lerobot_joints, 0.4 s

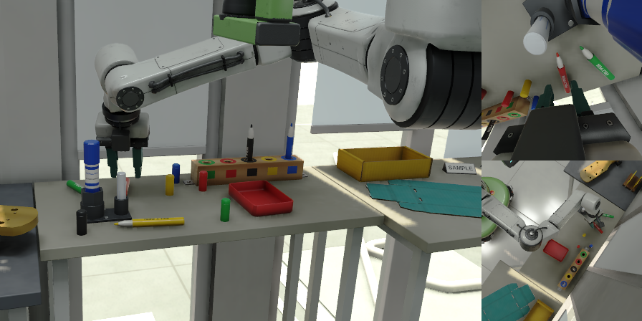R joints 19 95 -110 97 72 -76 -72, 928 165 56, 31 -16 -94, 42 91 -2, 36. Torso joints 319. Camera -99 500 420, 83 -48 -30, -48 -87 7
{"j1.pos": 18.7, "j2.pos": 94.7, "j3.pos": -109.7, "j4.pos": 97.0, "j5.pos": 72.3, "j6.pos": -76.4, "j7.pos": -72.3, "grip.pos": 38, "t1.pos": 318.5}

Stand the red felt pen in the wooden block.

{"j1.pos": 19.2, "j2.pos": 93.5, "j3.pos": -109.9, "j4.pos": 97.3, "j5.pos": 70.8, "j6.pos": -74.3, "j7.pos": -74.1, "grip.pos": 38, "t1.pos": 318.6}
